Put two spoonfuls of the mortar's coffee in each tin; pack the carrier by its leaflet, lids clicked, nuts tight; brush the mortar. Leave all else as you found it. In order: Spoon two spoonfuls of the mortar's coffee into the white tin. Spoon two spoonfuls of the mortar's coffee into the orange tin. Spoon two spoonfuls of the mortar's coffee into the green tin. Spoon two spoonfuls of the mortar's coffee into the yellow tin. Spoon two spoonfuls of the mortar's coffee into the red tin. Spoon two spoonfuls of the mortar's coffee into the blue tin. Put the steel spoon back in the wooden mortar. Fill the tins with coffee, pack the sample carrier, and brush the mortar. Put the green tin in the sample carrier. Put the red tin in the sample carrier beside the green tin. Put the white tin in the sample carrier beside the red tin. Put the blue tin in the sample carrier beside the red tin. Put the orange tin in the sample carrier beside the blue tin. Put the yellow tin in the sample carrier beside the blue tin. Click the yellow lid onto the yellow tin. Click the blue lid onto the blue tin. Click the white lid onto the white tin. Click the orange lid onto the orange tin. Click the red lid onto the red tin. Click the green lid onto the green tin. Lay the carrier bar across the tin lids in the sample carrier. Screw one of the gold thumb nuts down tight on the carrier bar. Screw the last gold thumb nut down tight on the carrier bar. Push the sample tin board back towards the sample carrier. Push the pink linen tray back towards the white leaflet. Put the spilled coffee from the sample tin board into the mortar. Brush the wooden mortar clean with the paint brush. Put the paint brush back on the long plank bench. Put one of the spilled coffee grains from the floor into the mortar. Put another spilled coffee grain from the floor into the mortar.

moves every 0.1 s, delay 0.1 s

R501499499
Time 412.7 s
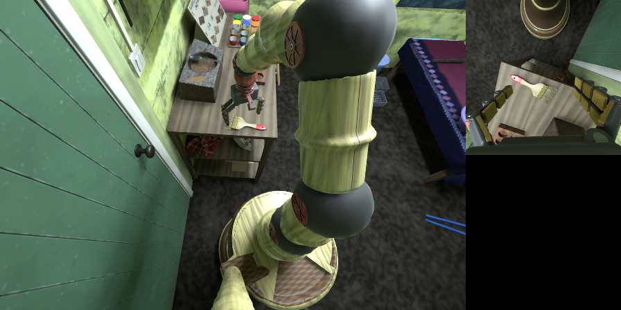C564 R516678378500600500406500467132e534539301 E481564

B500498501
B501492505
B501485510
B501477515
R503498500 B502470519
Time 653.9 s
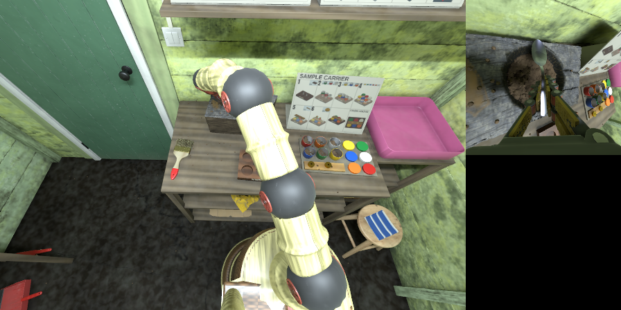C560 R515690430554579528584450479008e514579328 E502560

hold
R501498499500500500515
hold
hold
hold
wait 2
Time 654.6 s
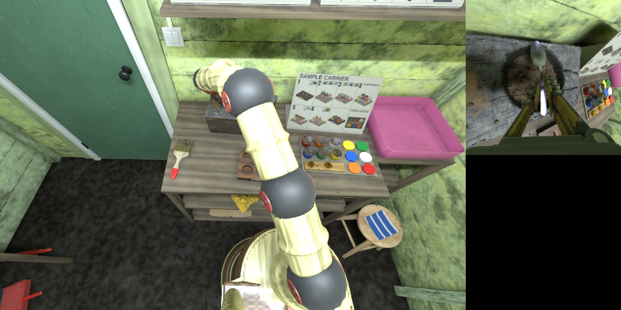C560 R515690430554579528584450479022e514579328 E502560

hold
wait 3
R499494497
R495486495
R492479494
R491476494
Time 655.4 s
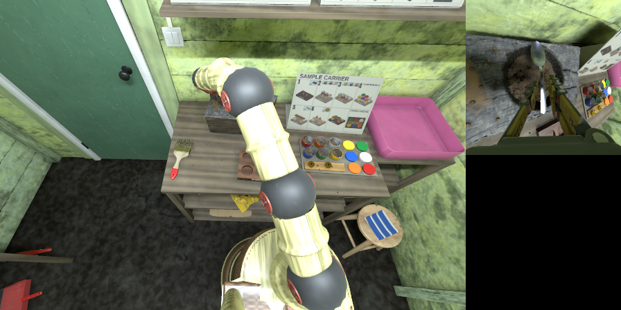C560 R513688429554579528584450479024e513578327 E502560

R494481495
hold
R501498499
hold
hold
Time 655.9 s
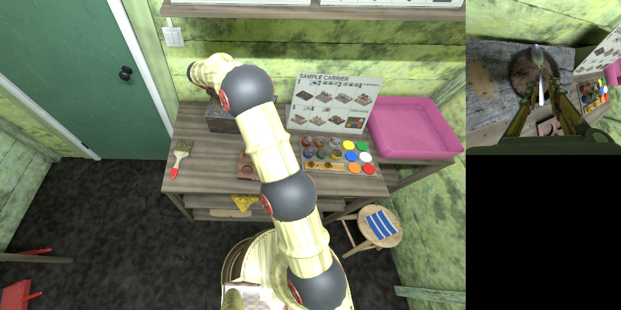C560 R510681428554579528584450479024e513575325 E502560

R504497497500499508503
R506497495499499517500
R511495494498499526500
R512495493497498532500
R511493495498498529500
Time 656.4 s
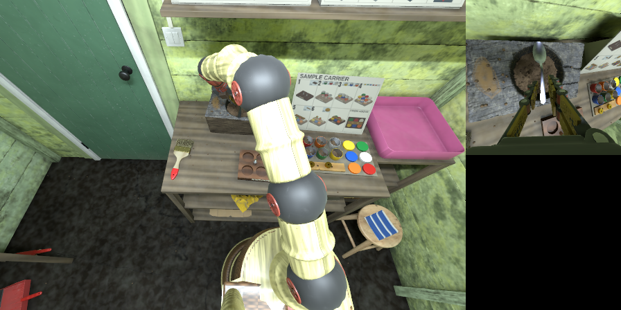C560 R513681426530592527595475482026e527563320 E502560

R507494496498499521500
R502497498499499512500
R500499499
hold
hold
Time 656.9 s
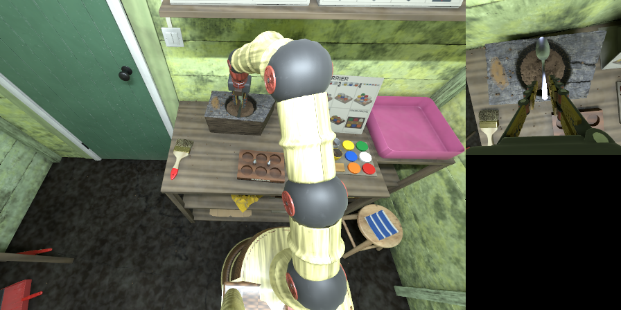C560 R515680425504596526599500484027e533559318 E502560

hold
hold
hold
R501498498
hold
hold
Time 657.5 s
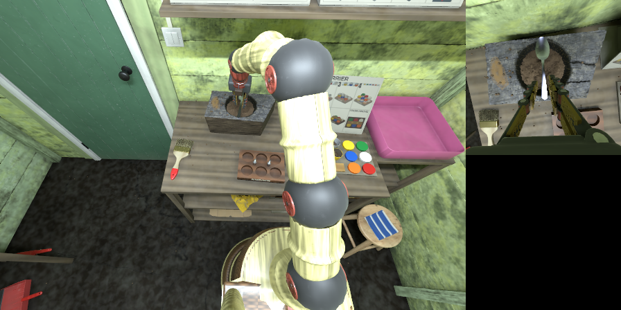C560 R515680425504597526599500484027e533559318 E502560

hold
R502504500
R502510502
R502516503
R502518503
R502516502500500500500
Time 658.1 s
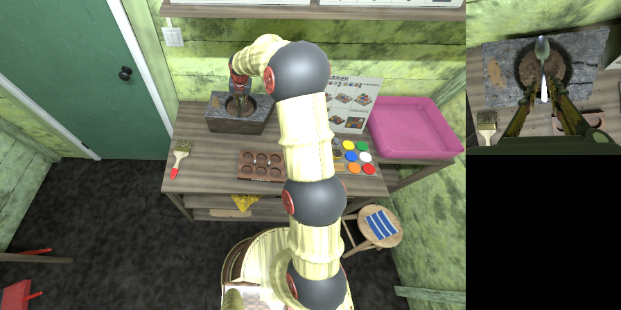C560 R515686427504597525599500484027e533563322 E502560

R502511502
R502508502
R502507501
R501503500
R501500499
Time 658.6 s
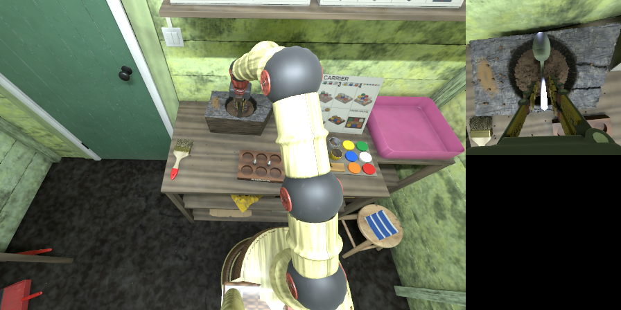C560 R516692428504597525599500484027e533566324 E502560

R501498499
hold
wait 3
R500498499
hold
hold
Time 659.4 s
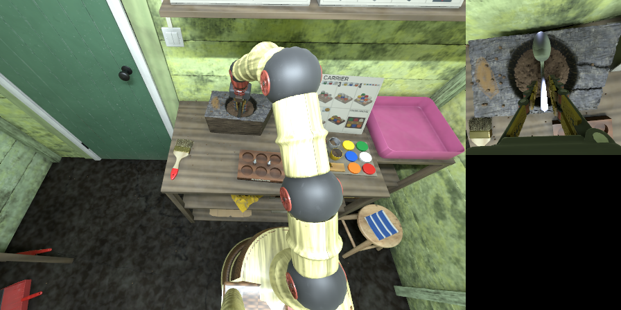C560 R516693428504597525599500484027e533566325 E502560

hold
R501498499500500500473
hold
hold
hold
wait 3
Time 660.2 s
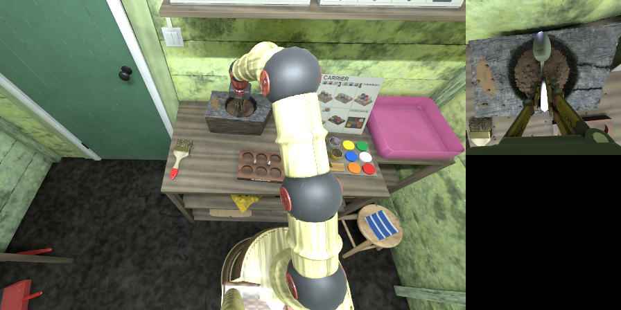C560 R516692428504597525599500484011e533566325 E502560

hold
hold
hold
R501493499
R501484499
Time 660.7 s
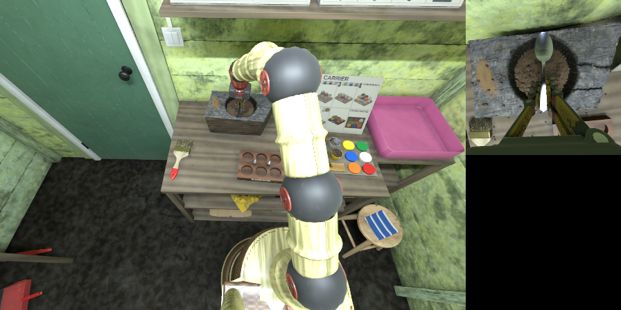C560 R516692428504597525599500484010e533566324 E502560

R501476499
R501474498
R501480499
hold
hold
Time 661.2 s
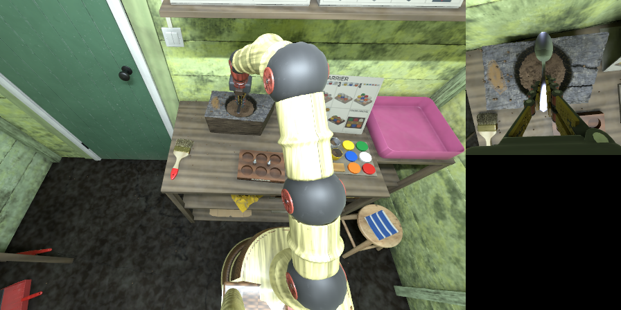C560 R516682428504597525599500484010e533562322 E502560

R501499499
hold
hold
hold
R501497498
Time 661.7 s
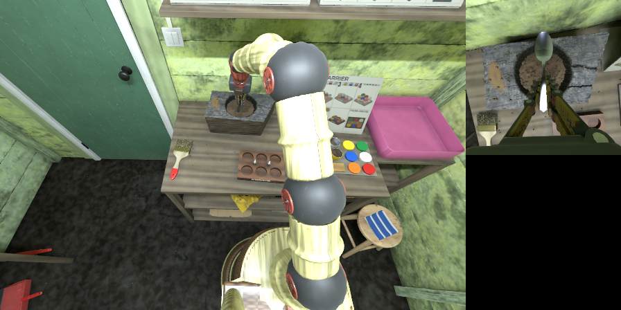C560 R516682428504597525599500484010e533562321 E502560

hold
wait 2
R500496496503504503500
R500493492506509507500
R500488486510516512500
R500485482514522516500
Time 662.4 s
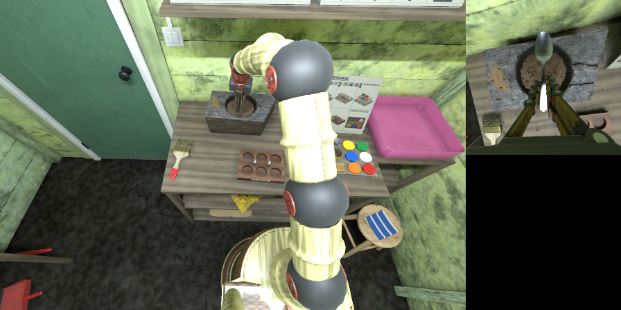C560 R515682426502596529597505477010e535559318 E502560

R500485481515523517500
R500487484514522516500
R500490488511519513500
R499493493507513510500
R499494495505510508500
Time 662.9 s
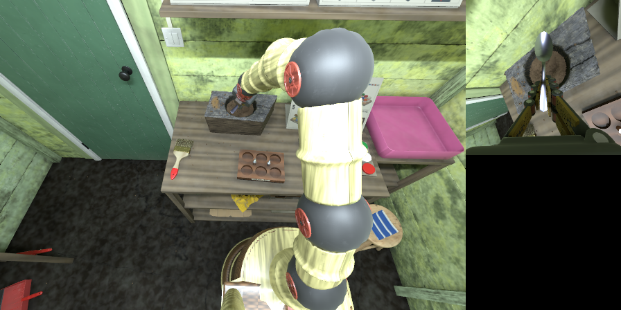C560 R514675419492583556574543447010e538547303 E502560

R500494495505509507500
R500494494506509506500
R500493493506509506500
R500495494506510507500
R500496496506511508500
